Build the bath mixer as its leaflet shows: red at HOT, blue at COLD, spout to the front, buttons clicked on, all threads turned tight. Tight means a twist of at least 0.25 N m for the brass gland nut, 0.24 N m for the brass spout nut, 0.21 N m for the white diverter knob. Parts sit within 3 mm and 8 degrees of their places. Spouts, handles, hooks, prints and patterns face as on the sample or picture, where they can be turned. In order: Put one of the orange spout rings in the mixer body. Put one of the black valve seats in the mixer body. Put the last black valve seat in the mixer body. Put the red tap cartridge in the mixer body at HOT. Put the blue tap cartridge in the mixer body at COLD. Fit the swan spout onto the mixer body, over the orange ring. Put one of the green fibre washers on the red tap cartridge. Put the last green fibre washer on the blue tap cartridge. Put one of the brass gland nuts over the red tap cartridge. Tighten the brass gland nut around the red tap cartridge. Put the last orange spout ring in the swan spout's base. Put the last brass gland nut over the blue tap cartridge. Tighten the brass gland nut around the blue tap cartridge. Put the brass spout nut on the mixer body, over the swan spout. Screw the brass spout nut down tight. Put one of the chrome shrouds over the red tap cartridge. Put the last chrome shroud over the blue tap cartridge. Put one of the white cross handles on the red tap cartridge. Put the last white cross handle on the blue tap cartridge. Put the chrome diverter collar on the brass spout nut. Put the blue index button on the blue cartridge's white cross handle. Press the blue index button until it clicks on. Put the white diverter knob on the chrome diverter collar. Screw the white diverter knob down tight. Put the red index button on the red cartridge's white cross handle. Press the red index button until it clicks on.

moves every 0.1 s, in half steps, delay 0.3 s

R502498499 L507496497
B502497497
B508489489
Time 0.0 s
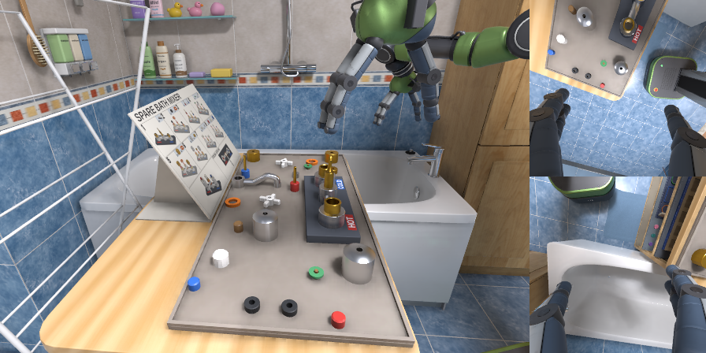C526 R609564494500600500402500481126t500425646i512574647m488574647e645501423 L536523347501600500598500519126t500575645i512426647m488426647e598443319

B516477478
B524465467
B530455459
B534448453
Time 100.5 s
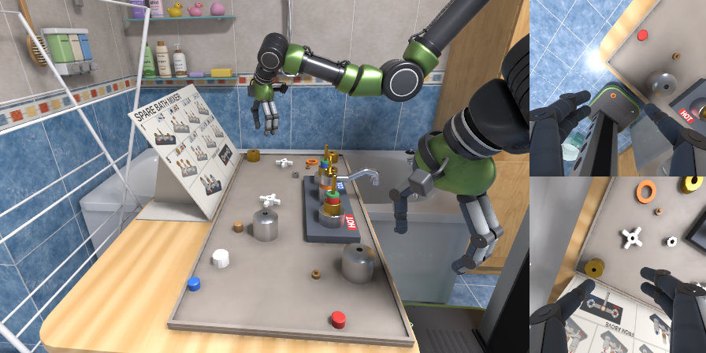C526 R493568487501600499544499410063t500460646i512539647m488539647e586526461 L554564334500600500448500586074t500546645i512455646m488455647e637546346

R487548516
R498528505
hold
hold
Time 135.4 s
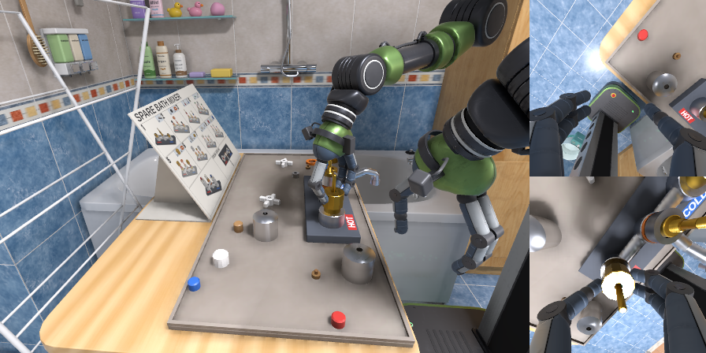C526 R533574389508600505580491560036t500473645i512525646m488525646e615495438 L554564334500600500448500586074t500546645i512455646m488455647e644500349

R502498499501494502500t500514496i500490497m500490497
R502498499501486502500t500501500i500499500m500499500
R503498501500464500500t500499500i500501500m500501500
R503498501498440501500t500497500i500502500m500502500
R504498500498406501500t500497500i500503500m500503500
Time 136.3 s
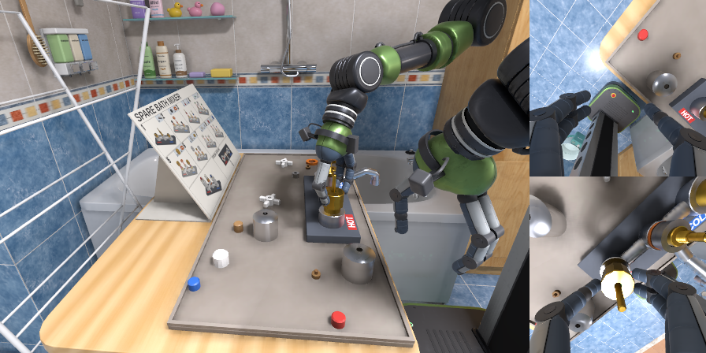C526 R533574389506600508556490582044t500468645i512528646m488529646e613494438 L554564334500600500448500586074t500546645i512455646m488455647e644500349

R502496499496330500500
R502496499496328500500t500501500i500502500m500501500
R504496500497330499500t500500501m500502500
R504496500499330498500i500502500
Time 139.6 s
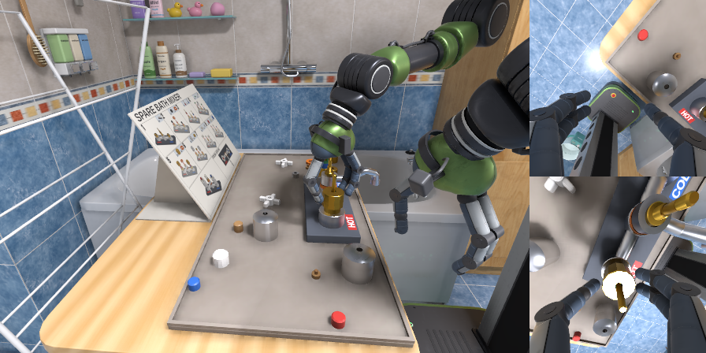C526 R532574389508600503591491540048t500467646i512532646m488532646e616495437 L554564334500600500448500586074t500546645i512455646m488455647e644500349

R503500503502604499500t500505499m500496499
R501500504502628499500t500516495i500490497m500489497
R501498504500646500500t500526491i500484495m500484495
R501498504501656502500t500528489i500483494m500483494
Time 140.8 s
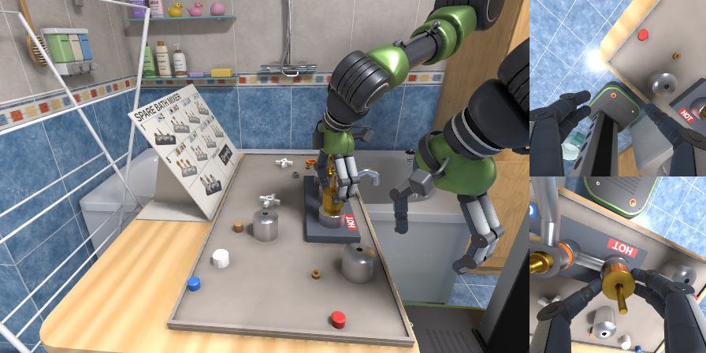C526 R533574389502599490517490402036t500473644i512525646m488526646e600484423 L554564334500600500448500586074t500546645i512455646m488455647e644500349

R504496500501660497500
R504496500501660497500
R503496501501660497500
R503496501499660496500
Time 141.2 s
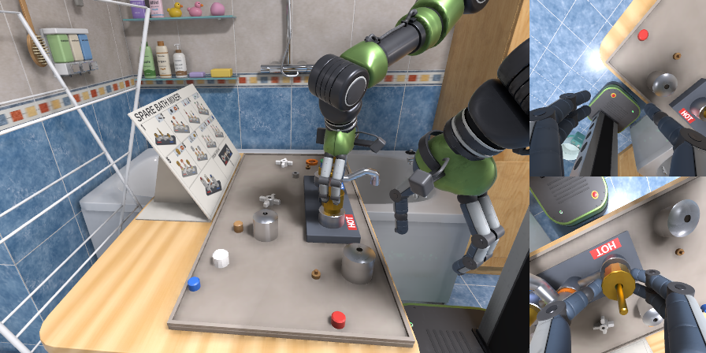C526 R533574389494600492439490421036t500473644i512525646m488526646e590477421 L554564334500600500448500586074t500546645i512455646m488455647e644500349

R502496499499660496500
R502496499497660497500
R502496499497660499500
R502496499497660499500
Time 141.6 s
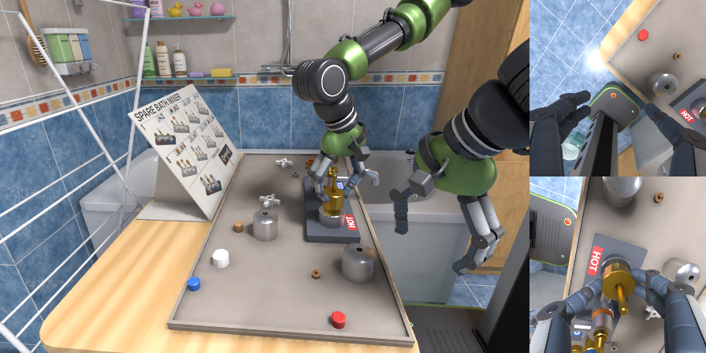C526 R533574389490600500401490491036t500473644i512525646m488526646e589478425 L554564334500600500448500586074t500546645i512455646m488455647e644500349

R500496500497660499500
R500496500496662500500
R501496502496662501500
R501496502496662501500
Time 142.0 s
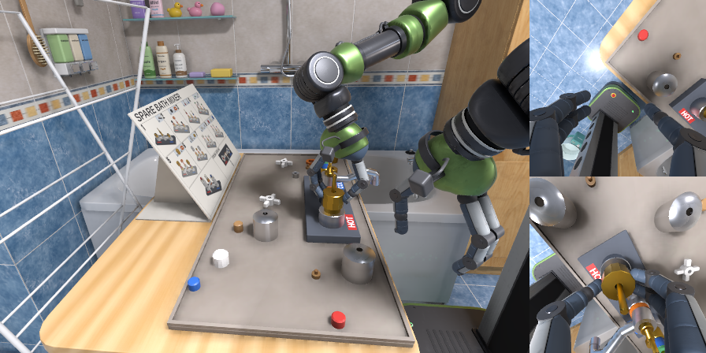C526 R533574389493599507426490567036t500473644i512525646m488526646e598486432 L554564334500600500448500586074t500546645i512455646m488455647e644500349

R501496502496660501500
R501496502496656501500
R501496502497632503500
R501496502497604503500
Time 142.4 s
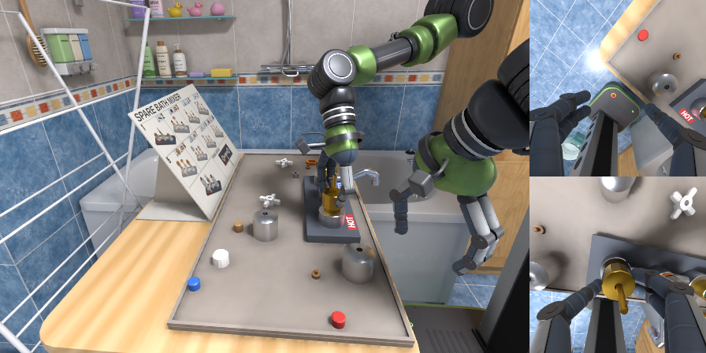C526 R533574389501599511500489599036t500473644i512525646m488525646e608492437 L554564334500600500448500586074t500546645i512455646m488455647e644500349

R501496502497582503500
R501496502499568503500
R501496502499548503500
hold
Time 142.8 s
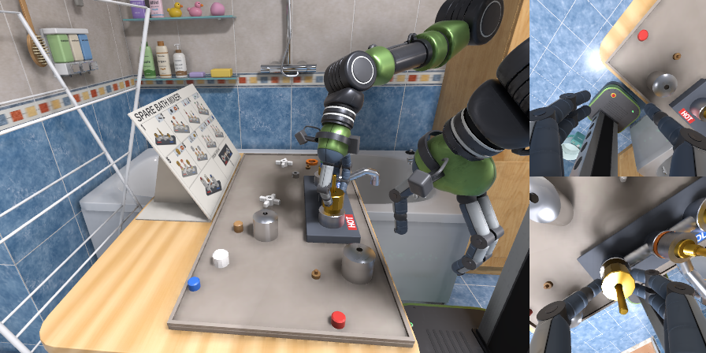C526 R533574389507599507562490578036t500473644i512525646m488525646e614495438 L554564334500600500448500586074t500546645i512455646m488455647e644500349

hold
hold
hold
hold
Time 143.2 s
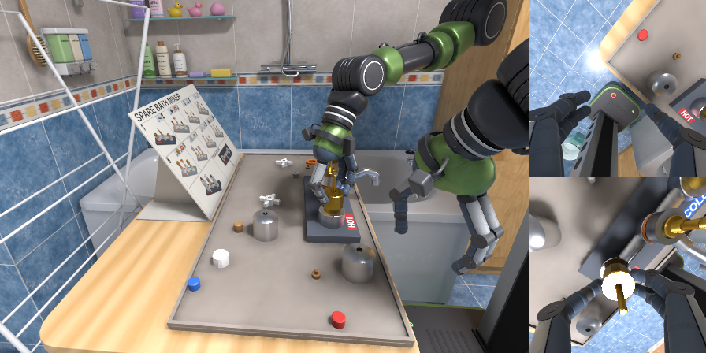C526 R532575389508600505580491560036t500473644i512525646m488526646e615495438 L554564334500600500448500586074t500546645i512455646m488455647e644500349

hold
hold
R502494499
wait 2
R500494500500496500500t500520494i500486496m500486496
R502494499498486501500t500507499i500495499m500495499
R502494499498464501500t500499500i500501500m500501500
R502494499498440501500t500498500i500502500m500502500
R503496501500408500500t500497500i500502500m500503500
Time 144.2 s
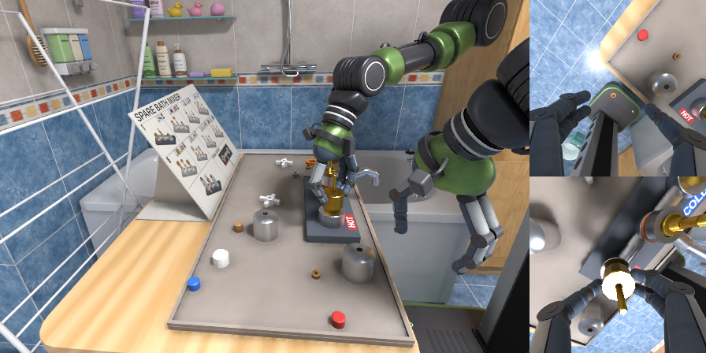C526 R532574389508600505579491560036t500473644i512526646m488526646e615495438 L554564334500600500448500586074t500546645i512455646m488455647e644500349

R503498501500380500500t500497500i500502500
R504500500498358501500
R504500499498344501500
R504498499496338501500i500502500m500501500
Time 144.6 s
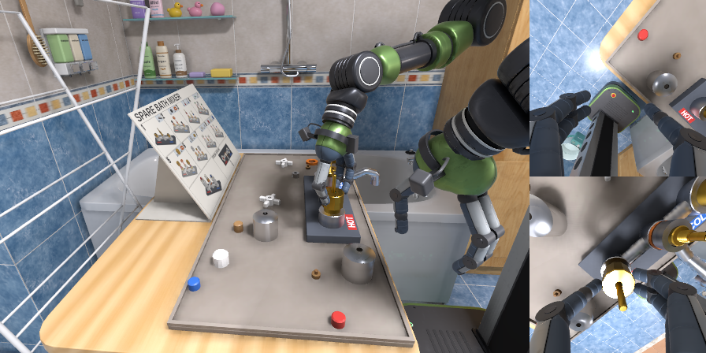C526 R533574389506600508557490582043t500469645i512528646m488529646e613494438 L554564334500600500448500586074t500546645i512455646m488455647e644500349

R504496499496336500500
R504496500496334500500
R504496500497334499500i500501500m500501500
R505496502497334499500i500501500m500502500
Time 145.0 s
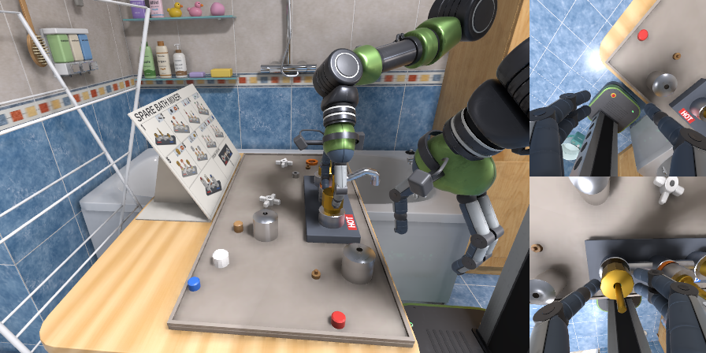C526 R533574389498599510481490598046t500468645i512530646m488530646e604490435 L554564334500600500448500586074t500546645i512455646m488455647e644500349

R505496502499334498500t500499500
R505496502499334496500
R505496502501334497500
R503496503501334497500i500501500
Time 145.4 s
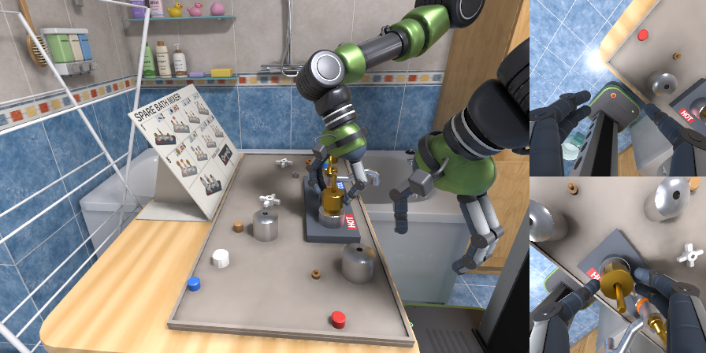C526 R533574389491600504414490549047t500467645i512531646m488531646e593482429 L554564334500600500448500586074t500546645i512455646m488455647e644500349

R506496504501336497500
R504496505501372497500
R506496504501420497500
Rt500500501
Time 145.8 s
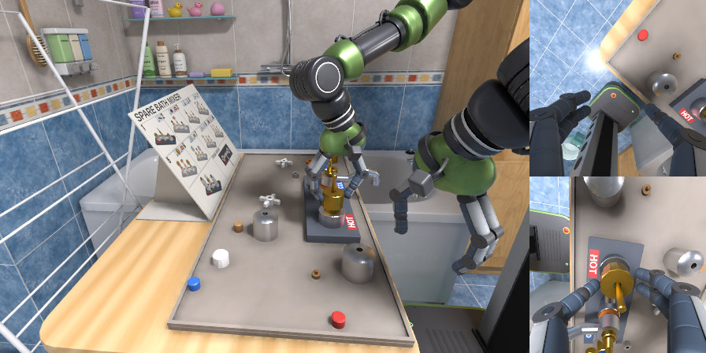C526 R532574389491600496406490466048t500467645i512532646m488532646e588476422 L554564334500600500448500586074t500546645i512455646m488455647e644500349

hold
hold
hold
R503498501500510500500t500503500i500498500m500498500
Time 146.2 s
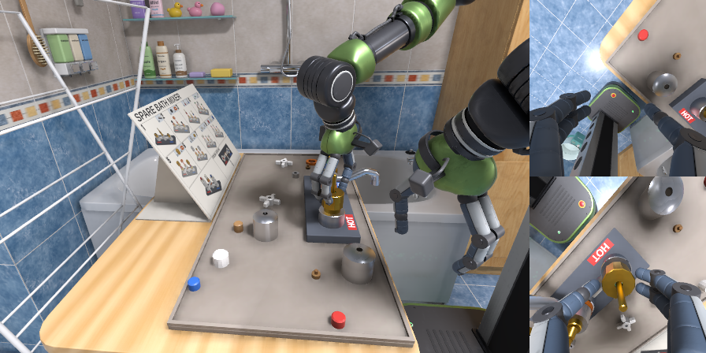C526 R533574389495600493430492429049t500467645i512532646m488532646e589476420 L554564334500600500448500586074t500546645i512455646m488455647e644500349

R503498501500522500500t500505500i500495500m500496500
R503498501500546500500t500505500m500496500
R503498501500570500500t500505500i500495500m500496500
R504498500500588500500t500501500i500495500m500496500
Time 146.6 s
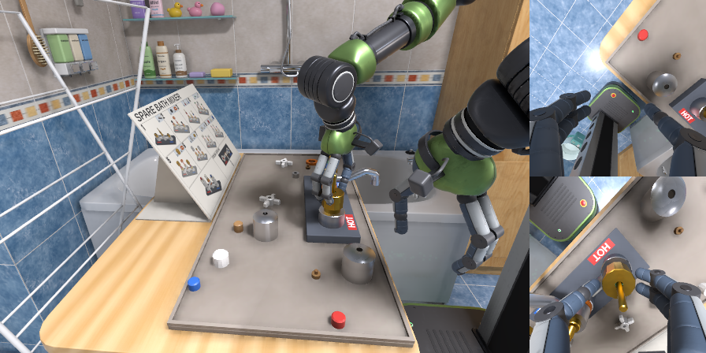C526 R533574389495600494430492429046t500468646i512531646m488531646e589475420 L554564334500600500448500586074t500546645i512455646m488455647e644500349

R504498499500596500500i500499500m500499500
R504498499500598500500t500512497i500493499m500494499
R504498499500600500500t500523492i500486496m500487496
R503498501500600500500t500529489i500481494m500480494
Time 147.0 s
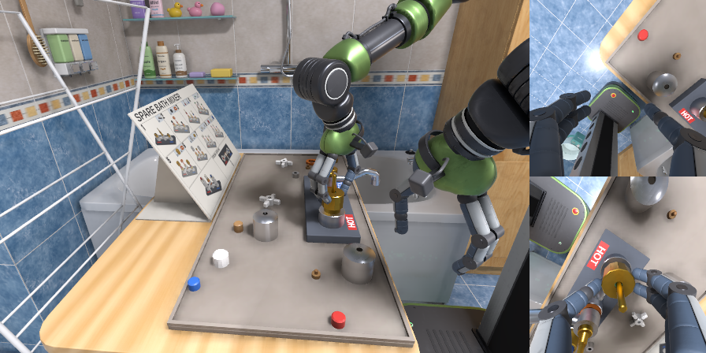C526 R533574389492600496410492457040t500470646i512527647m488527646e587475422 L554564334500600500448500586074t500546645i512455646m488455647e644500349

R500498500500600500500t500526490
R500496500500600500500i500480494m500480494
R500496500500600500500i500481494
R500496500498600501500t500525491
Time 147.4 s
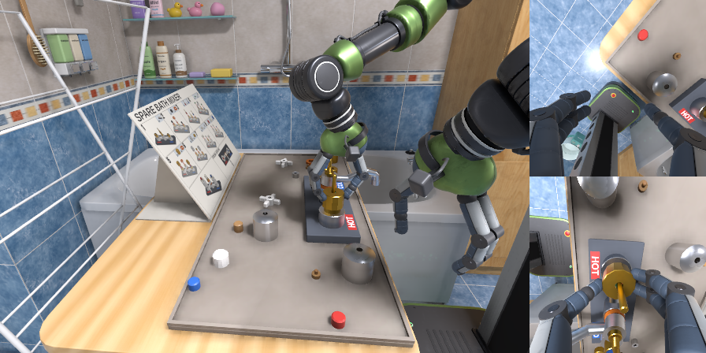C526 R533574389492600501401491508036t500474645i512526646m488527646e590479426 L554564334500600500448500586074t500546645i512455646m488455647e644500349

R500496500498598501500
R500496500498582501500
R503498501500500500500t500524491i500482494m500482494
hold
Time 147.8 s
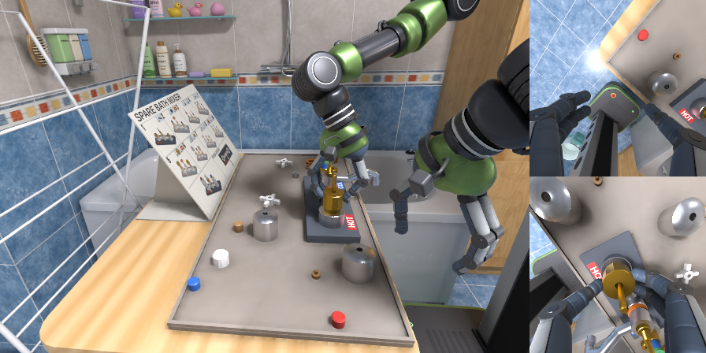C526 R533574389493600505417491556036t500473645i512526646m488527646e595484431 L554564334500600500448500586074t500546645i512455646m488455647e644500349

hold
hold
hold
R503498503500500500500
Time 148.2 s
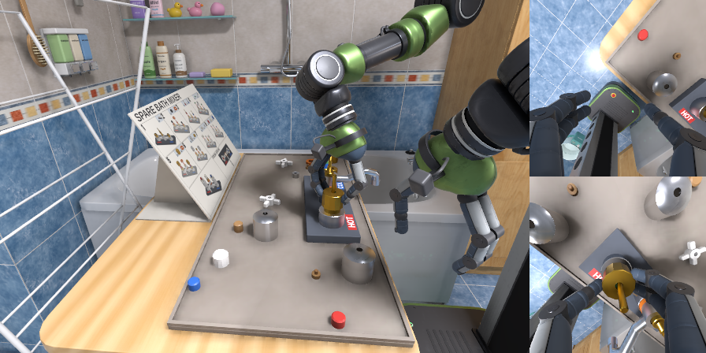C526 R533574389494600506424492564036t500473645i512526646m488527646e596484431 L554564334500600500448500586074t500546645i512455646m488455647e644500349

R501498502501512502500
R501498502501524502500
R501498502499536503500
R501498502499542503500
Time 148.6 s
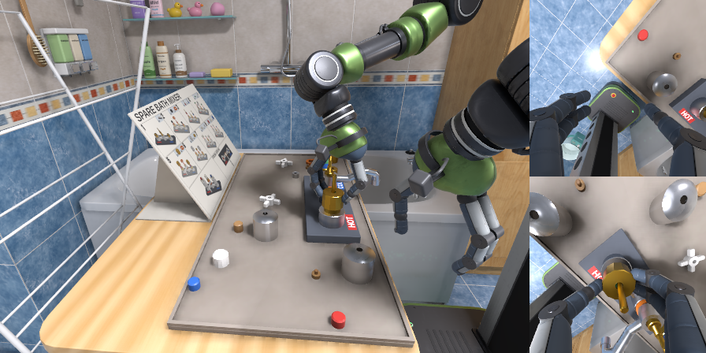C526 R533574389494600506422492562036t500473645i512526646m488527646e596484431 L554564334500600500448500586074t500546645i512455646m488455647e644500349

R501498502498546501500
R501498502500546500500
R501498502500534500500
R501498504500522500500
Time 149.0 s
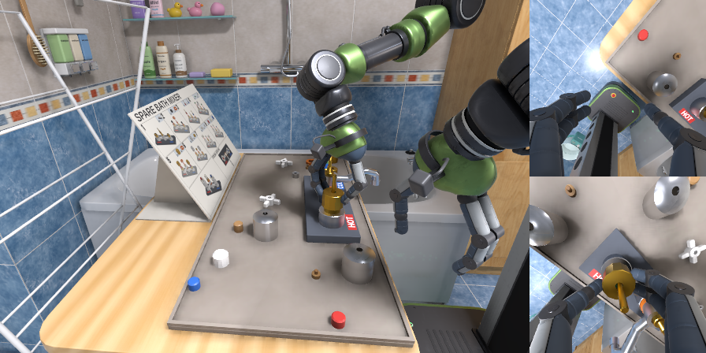C526 R533574389494600506434491574036t500474645i512526646m488527646e599487433 L554564334500600500448500586074t500546645i512455646m488455647e644500349

R503498503
Rm500480494
hold
hold
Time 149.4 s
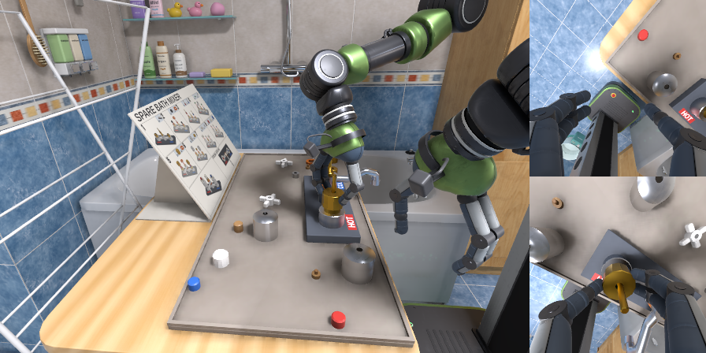C526 R533574388495600507446492584036t500474645i512526646m488527646e600488433 L554564334500600500448500586074t500546645i512455646m488455647e644500349

Rt500512497i500491498m500490498
Rt500501500i500499500m500499500
Rt500499500i500501500m500501500
Rt500498500i500502500m500503500
Rt500497500i500503500m500504500
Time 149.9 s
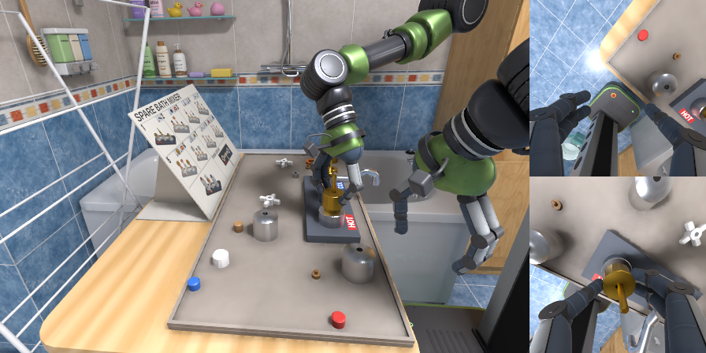C526 R533574388495600507447492584037t500473645i512526647m488528647e600488434 L554564334500600500448500586074t500546645i512455646m488455647e644500349

Rt500492500i500508500m500508500
Rt500482500i500518499m500515500
Rt500482500i500518500m500516500
Rt500488500i500512500
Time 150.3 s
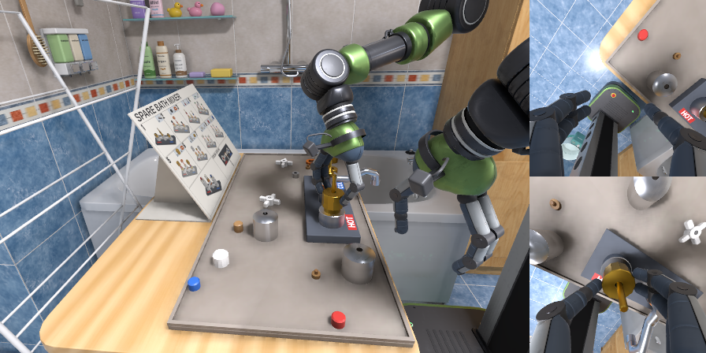C526 R533574389496600507448491585046t500468645i512531647m488532647e601488434 L554564334500600500448500586074t500546645i512455646m488455647e644500349

hold
hold
hold
hold
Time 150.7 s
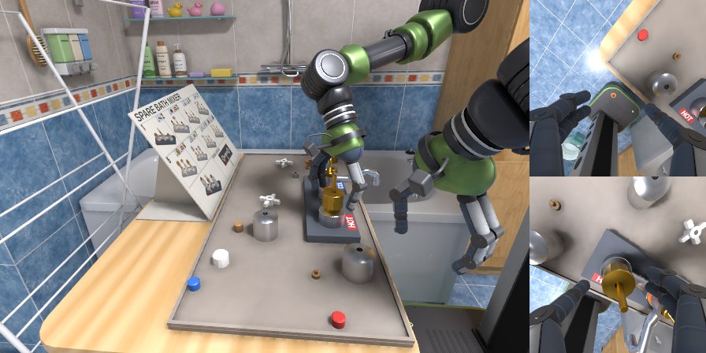C526 R533574389495600507448491585080t500451645i512548647m488548647e601488434 L554564334500600500448500586074t500546645i512455646m488455647e644500349

hold
R501486502
R501464502
R501440502
R503422501
R505434502
R505466502
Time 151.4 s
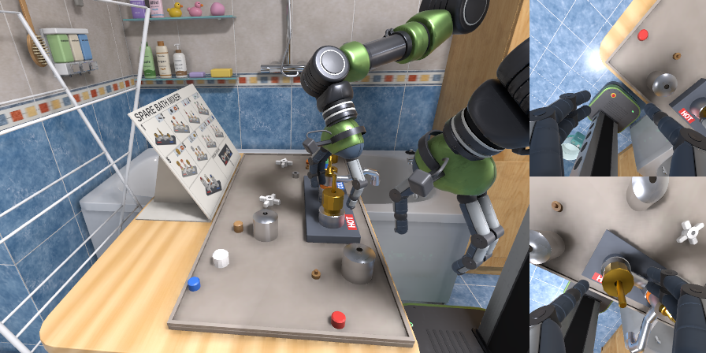C526 R533570389495600507448491585080t500451645i512548647m488548647e602489434 L554564334500600500448500586074t500546645i512455646m488455647e644500349

R503496503
hold
hold
hold
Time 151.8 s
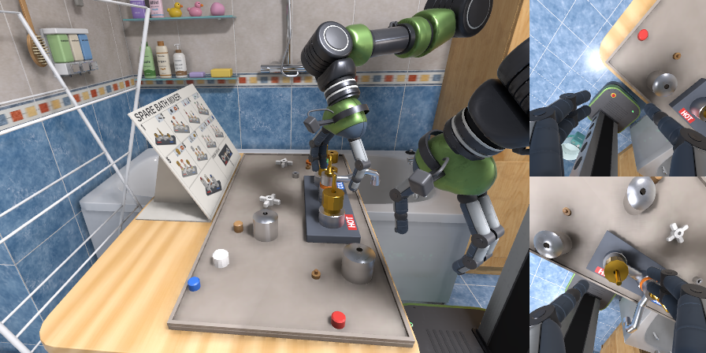C526 R533563389495600507448491585080t500451645i512548647m488548647e604490435 L554564334500600500448500586074t500546645i512455646m488455647e644500349

hold
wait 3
R502500499
R502502499
hold
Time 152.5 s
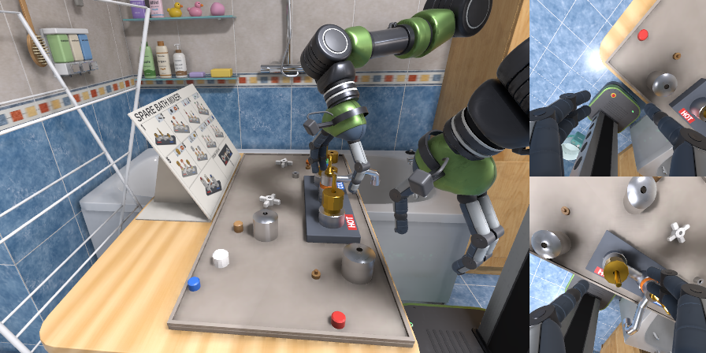C526 R533564389495600507448491585080t500451645i512548647m488548647e604490435 L554564334500600500448500586074t500546645i512455646m488455647e644500349

R503500501
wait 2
Rt500498500i500502500m500502500
Rt500492501i500508501m500508501
Rt500485502i500514502m500517502
Rt500480501i500521500m500518501
Rt500482499i500514500m500517499
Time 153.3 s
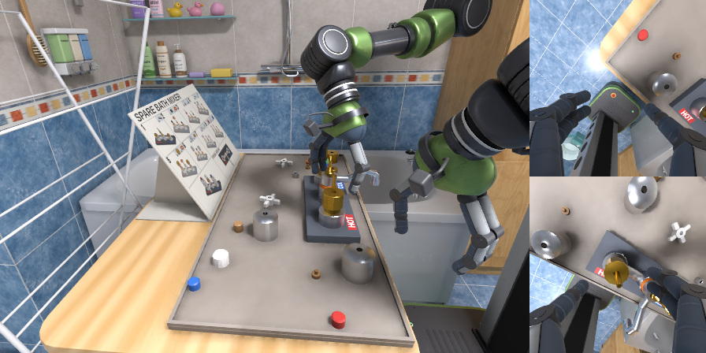C526 R533564389495600507448491585085t500448646i512550647m488550647e604490435 L554564334500600500448500586074t500546645i512455646m488455647e644500349

Ri500511498m500510498
Ri500506499
hold
hold
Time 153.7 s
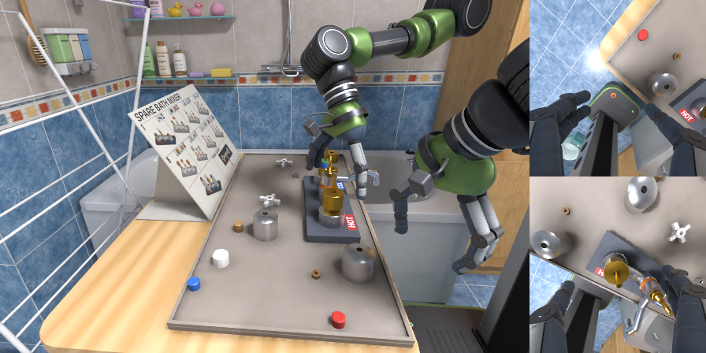C526 R533564389495600507448491585126t500426646i512570647m488572647e604490435 L554564334500600500448500586074t500546645i512455646m488455647e644500349

R503480518500504500500t500508500i500491500m500491500
R503464542500508500500t500512500i500488500m500488500
R504454582498514501500t500511500i500489500m500488500
R507454617497520499500t500510499i500490499m500489499
R506462650497524499500t500511500i500490500m500489500
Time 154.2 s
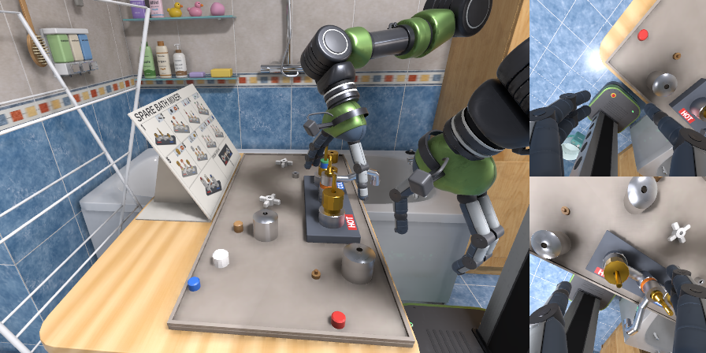C526 R533563390496600507449491585122t500430646i512568647m488568647e605491436 L554564334500600500448500586074t500546645i512455646m488455647e644500349

R507470669497526499500t500511500i500489500m500488500
R508482677497526499500t500512500i500489500m500487498
R507490679497526499500t500511497i500489497m500488494
R508500681499526498500t500511493i500489493m500487488
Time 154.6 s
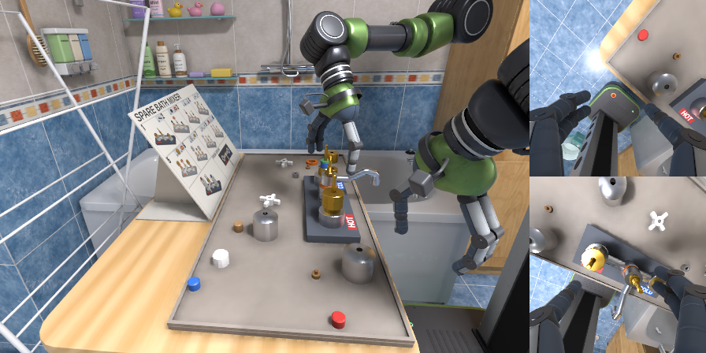C526 R533557407496600506458493590093t500444646i512555647m488553646e612495445 L554564334500600500448500586074t500546645i512455646m488455647e644500349

R508506681499526498500t500513486i500487486m500489486
R507516679500526500500t500508494i500496498m500499500
R509528679500526500500t500510497i500494498m500496500
R509544674500526500500t500503494i500497493m500498496
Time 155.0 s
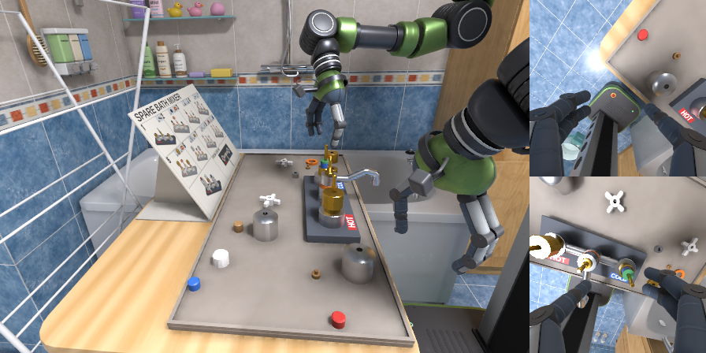C526 R534556434498600505470495595062t500459641i512540642m488536638e617497453 L554564334500600500448500586074t500546645i512455646m488455647e644500349

R509560668499524498500i500498493
R507584652497524499500t500499495i500499494
R506606633498522501500t500504498i500497499m500497498
R503616597500518500500t500499500i500499499m500501500
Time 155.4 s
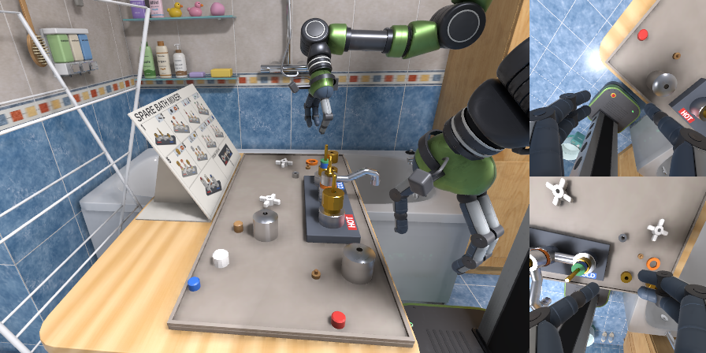C526 R535560461499600504484496599046t500468632i512532634m488531633e617497460 L554564334500600500448500586074t500546645i512455646m488455647e644500349

R504614565t500499500m500501500
R505594535503506501500
R504570516
R504542505501502502500
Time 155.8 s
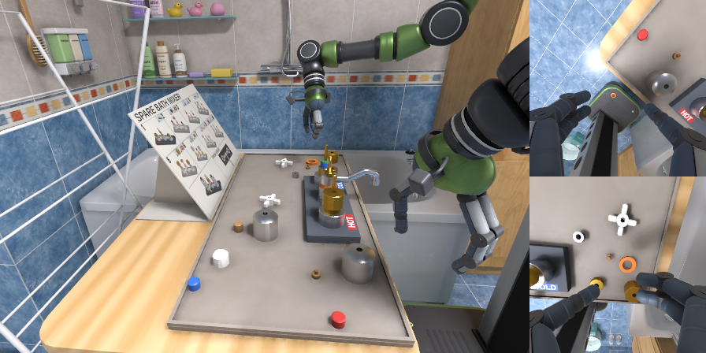C526 R535576480500600502495498600045t500469629i512531631m488530630e610494467 L554564334500600500448500586074t500546645i512455646m488455647e644500349

hold
hold
hold
hold
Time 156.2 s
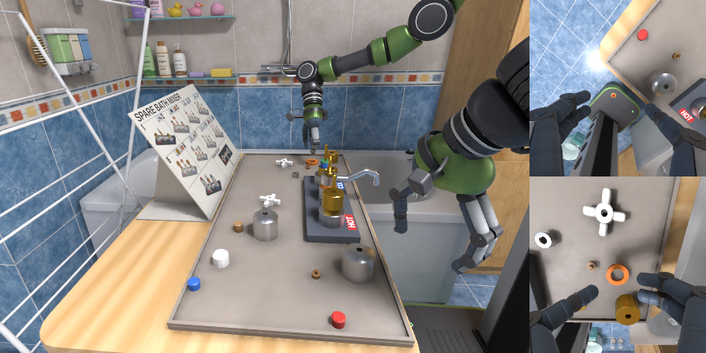C526 R536587483500600503496497600047t500468629i512531631m488531630e606492469 L554564334500600500448500586074t500546645i512455646m488455647e644500349

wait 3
R501498497
hold
hold
R505516496500502500500
R509534495
R509550495
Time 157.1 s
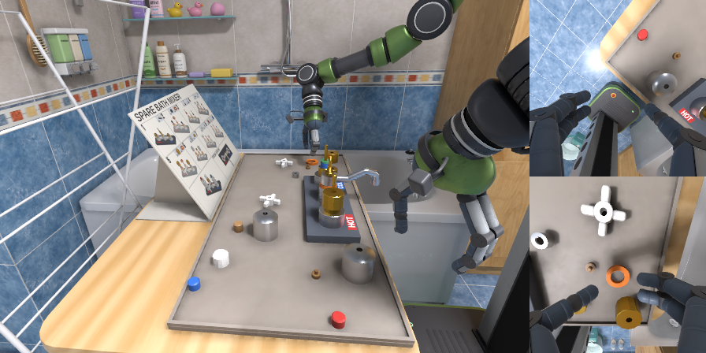C526 R536587483500600503497497600047t500468629i512531631m488531630e606492469 L554564334500600500448500586074t500546645i512455646m488455647e644500349

R507554497502502499500
R504546499
R504534499
R502520499500500500500
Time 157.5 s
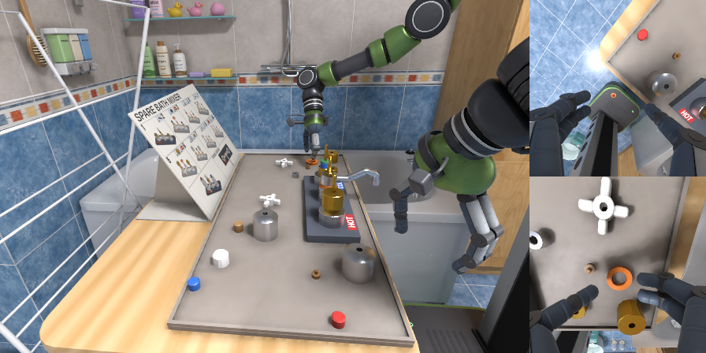C526 R536592482500600503498497600047t500468629i512531631m488531630e603490471 L554564334500600500448500586074t500546645i512455646m488455647e644500349

hold
hold
R503504501
hold
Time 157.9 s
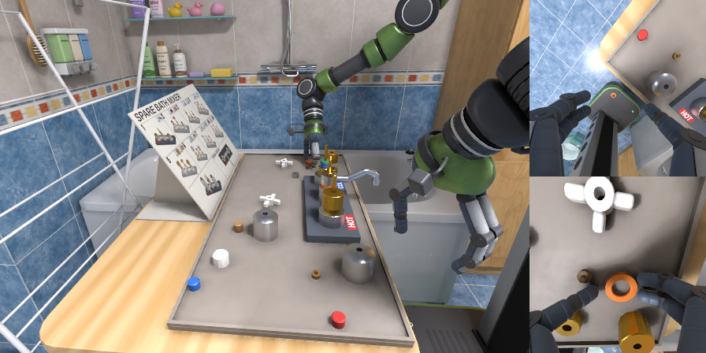C526 R536597482500600503498497600046t500468629i512531631m488531630e598487472 L554564334500600500448500586074t500546645i512455646m488455647e644500349

Rt500499502
Rt500503502i500496500m500496501
Rt500504501i500495500m500495500
Rt500504501i500495500m500495500
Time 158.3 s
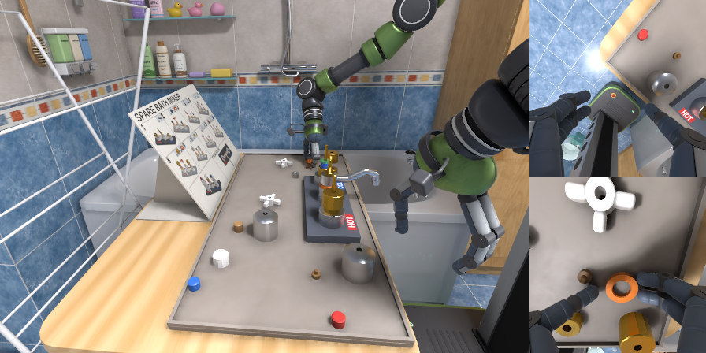C526 R536597482500600502498498600046t500468628i512531631m488531630e597486473 L554564334500600500448500586074t500546645i512455646m488455647e644500349

Rt500505501i500495500m500495500
Ri500495500m500495500
Rt500505500i500495500m500495500
Rt500505500i500495500m500495500
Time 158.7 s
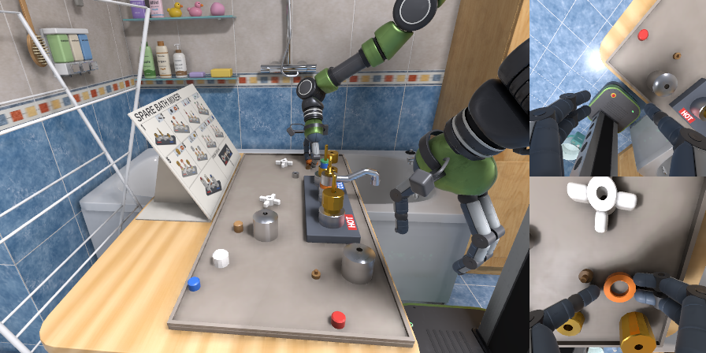C526 R536597482500600502498498600039t500470629i512526631m488526631e597486473 L554564334500600500448500586074t500546645i512455646m488455647e644500349

Ri500495500m500495500
Rt500501500i500498500m500499500
Rt500502499i500499499m500499499
Rt500504499
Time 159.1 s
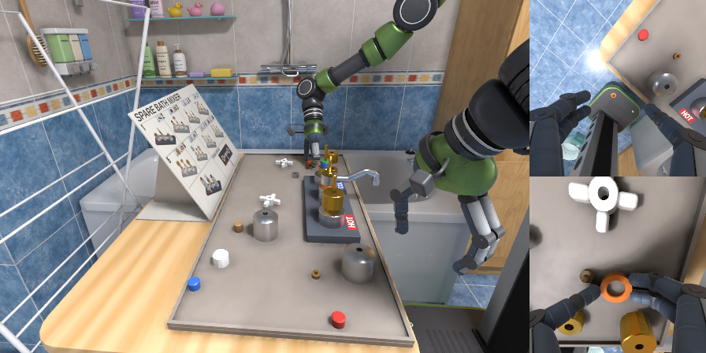C526 R536597482500600502498498600033t500470630i512520631m488521631e597486473 L554564334500600500448500586074t500546645i512455646m488455647e644500349

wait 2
R503476501
R502448499503494501500
R502414484501472504500
R504396466504448509500i500498499m500498499
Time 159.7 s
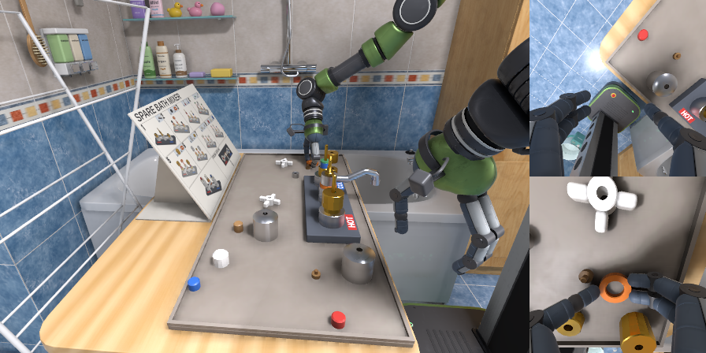C526 R536597482500600503498497600033t500471629i512520630m488521630e598487473 L554564334500600500448500586074t500546645i512455646m488455647e644500349

R508396448507428519500
R508406437513418527500
R507420429515414535500
R506430427520412540500
